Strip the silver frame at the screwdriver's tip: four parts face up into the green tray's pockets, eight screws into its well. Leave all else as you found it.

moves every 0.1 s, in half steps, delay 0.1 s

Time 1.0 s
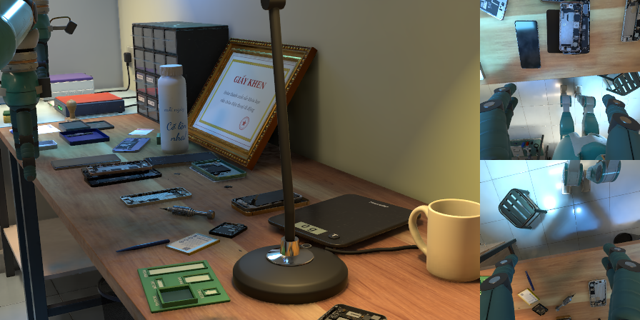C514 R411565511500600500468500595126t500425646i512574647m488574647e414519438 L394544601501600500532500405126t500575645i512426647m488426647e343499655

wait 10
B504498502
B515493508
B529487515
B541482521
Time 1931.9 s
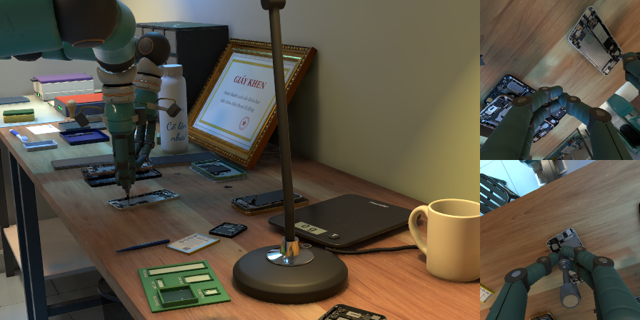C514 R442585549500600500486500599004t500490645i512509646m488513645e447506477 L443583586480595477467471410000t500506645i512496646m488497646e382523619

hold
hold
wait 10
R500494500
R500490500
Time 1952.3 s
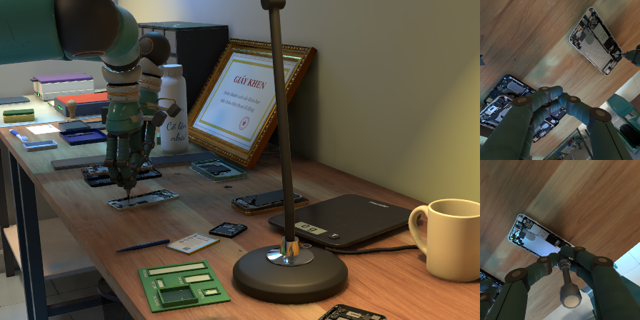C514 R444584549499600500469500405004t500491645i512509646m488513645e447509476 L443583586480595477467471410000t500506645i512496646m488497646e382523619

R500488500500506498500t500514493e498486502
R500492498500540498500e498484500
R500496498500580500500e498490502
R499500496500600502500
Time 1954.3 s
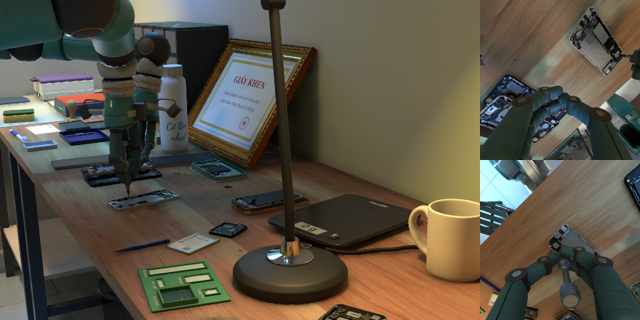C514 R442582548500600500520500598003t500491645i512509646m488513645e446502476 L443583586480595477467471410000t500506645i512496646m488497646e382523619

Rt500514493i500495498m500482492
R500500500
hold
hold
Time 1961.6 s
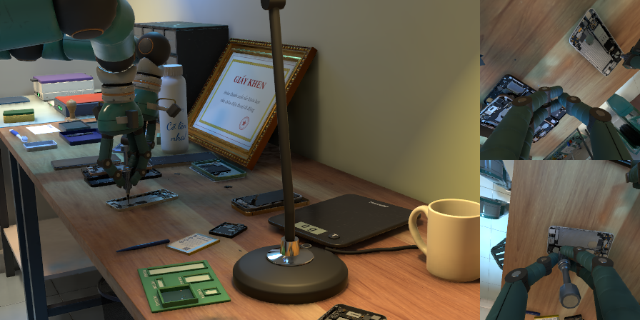C514 R442584548500600500569500573003t500491645i512509646m488513645e446503477 L443583586480595477467471410000t500506645i512496646m488497646e382523619

R502502500m500483492
R500504500i500495498
hold
hold
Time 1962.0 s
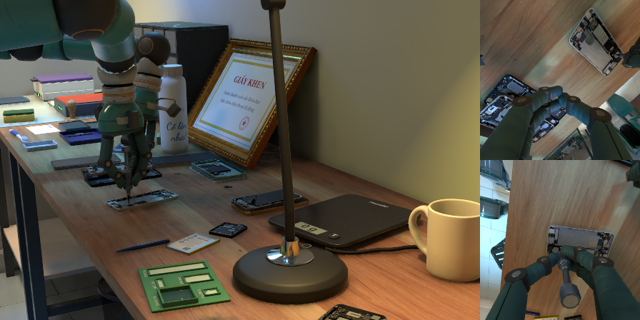C514 R442585549500600500569500572004t500490645i512509646m488513645e446503477 L443583586480595477467471410000t500506645i512496646m488497646e382523619

hold
R500502500
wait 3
Rt500516492i500494498m500482492
Rt500518491i500492497m500480491
Rt500520489i500491496m500479490
Rt500521489i500490496m500478490
hold
Rt500518491i500492497m500479491
Rt500520489i500490496m500478490
R500498500t500521489m500478489
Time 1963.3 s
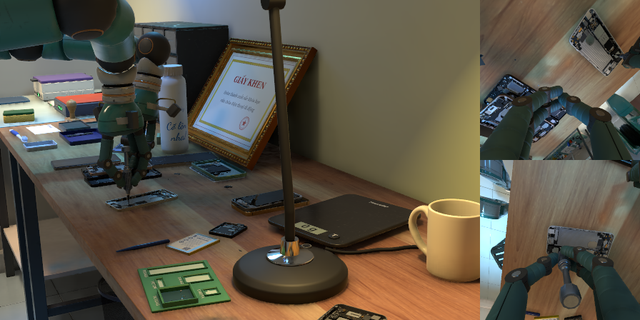C514 R442585549500600500569500572003t500491645i512509646m488513645e446503478 L442583586480595477467471410000t500506645i512496646m488497646e382523619

R500494500
R500492500t500517491i500493497m500480491
Rt500514493i500495498m500482492
R498498500
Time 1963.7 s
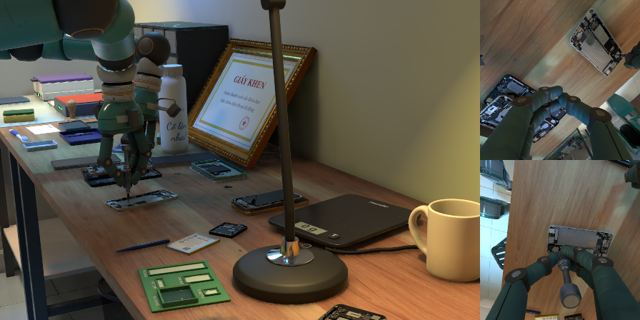C514 R442584548500600500569500572003t500491645i512509646m488513645e446502477 L443583586480595477467471410000t500506645i512496646m488497646e382523619

R498500498
R498502498
hold
R498504500
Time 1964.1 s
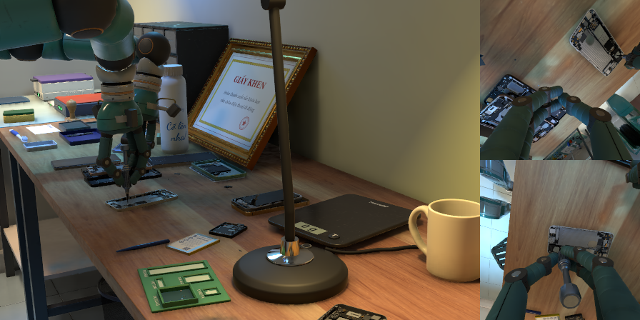C514 R442584548500600500569500572004t500490645i512509646m488513645e446502477 L443583586480595477467471410000t500506645i512496646m488497646e382523619

R500504500
R500504500
R500504500
hold
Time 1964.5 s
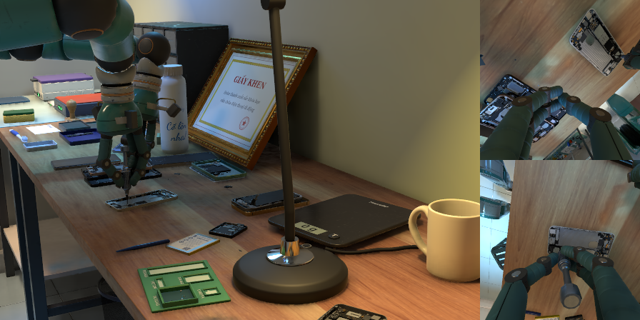C514 R442585548500600500569500573004t500490645i512509646m488513645e446503477 L442583586480595477467471410000t500506645i512496646m488497646e382523619

Rt500516492i500494498m500481492
Rt500518491i500492497m500480491
Rt500521489i500490496m500478490
hold
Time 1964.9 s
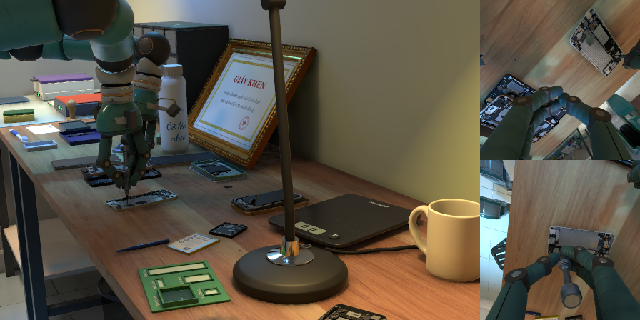C514 R442585548500600500569500572003t500491645i512509646m488513645e446503477 L442583586480595477467471410000t500506645i512496646m488497646e382523619

Rm500478489
hold
hold
hold
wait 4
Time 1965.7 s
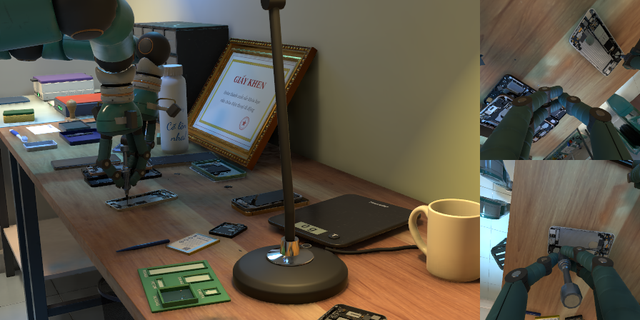C514 R442585548500600500569500573003t500491645i512509646m488513645e446503477 L442583586480595477467471410000t500506645i512496646m488497646e382523619

hold
R500500500
R500498500
Rt500518491i500492497m500479491
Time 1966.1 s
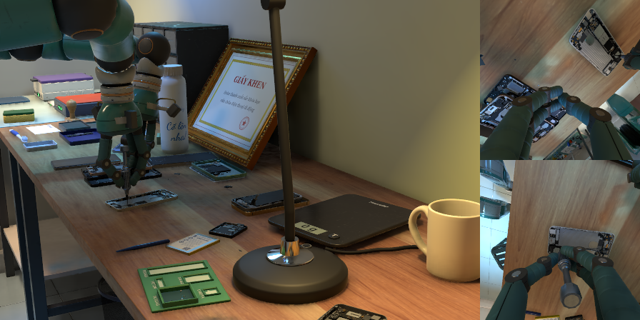C514 R442584548500600500569500572003t500491645i512509646m488513645e446503477 L442583586480595477467471410000t500506645i512496646m488497646e382523619

R502498500t500514493i500495498m500483492
R502500500
R500502500
R500504500
R500504500
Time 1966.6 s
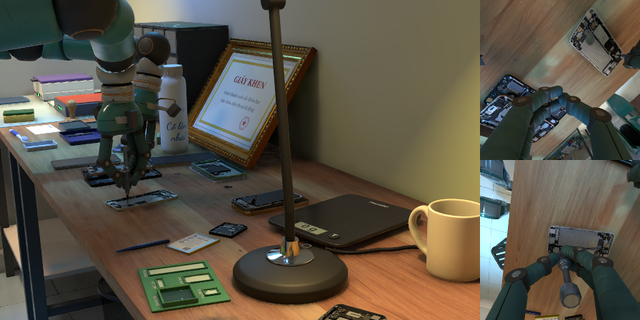C514 R442584548500600500569500572004t500490645i512509646m488513645e446503477 L443583586480595477467471410000t500506645i512496646m488497646e382523619

hold
Rt500517492i500493498m500481492
Rt500519490i500491496m500479490
Rt500521489i500490496m500478490
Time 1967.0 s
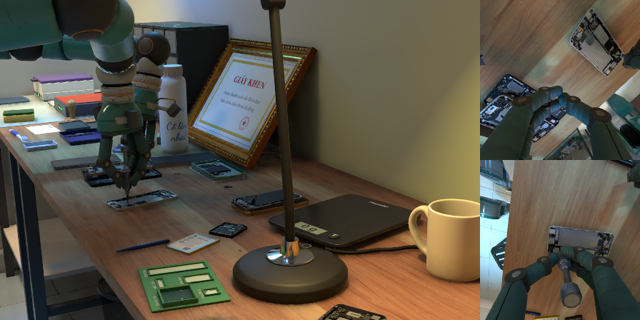C514 R442585548500600500569500572004t500491645i512509646m488513645e446503477 L442583586480595477467471410000t500506645i512496646m488497646e382523619

hold
hold
hold
hold
hold
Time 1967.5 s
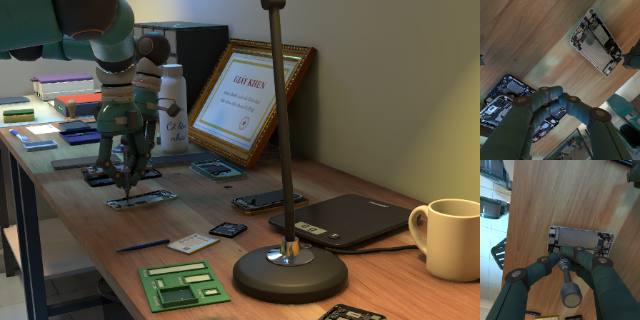C514 R442585548500600500569500572003t500491645i512509646m488513645e446503477 L442583586480595477467471410000t500506645i512496646m488497646e382523619

hold
hold
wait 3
R500500500
R500498500
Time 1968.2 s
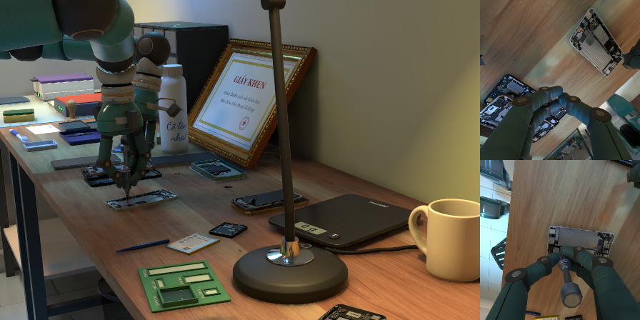C514 R442585548500600500569500572003t500491645i512509646m488513645e446503477 L442583586480595477467471410000t500506645i512496646m488497646e382523619

Rt500518491i500492497m500479491
Rt500514493i500495498m500482492
hold
R500502500
R500504500
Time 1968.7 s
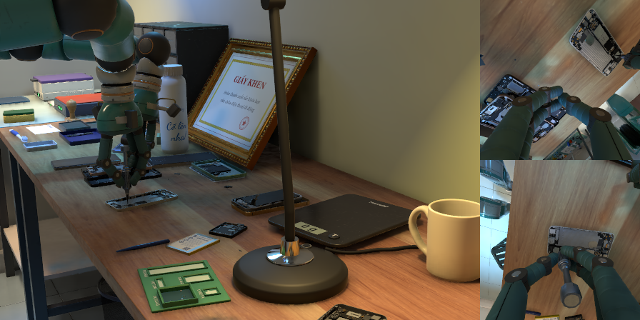C514 R442584548500600500569500573004t500490645i512509646m488513646e446503477 L443583586480595477467471410000t500506645i512496646m488497646e382523619

hold
R500504500t500515492i500494497
Rt500518491i500492497m500480491
Rt500520490i500490496m500479490
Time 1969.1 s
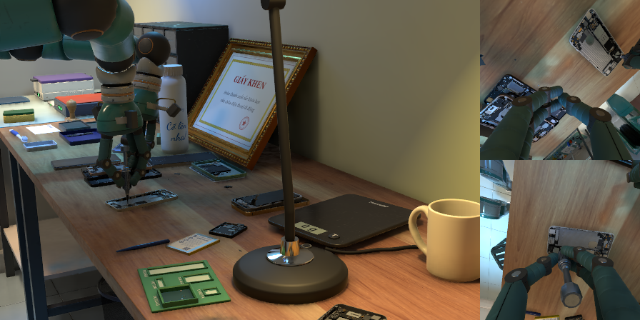C514 R442585548500600500569500572004t500491645i512509646m488513645e446503477 L442583586480595477467471410000t500506645i512496646m488497646e382523619

Rt500521489m500478490
hold
Rm500478489
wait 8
R500504498500470500500
R498504498498438500500e500500500
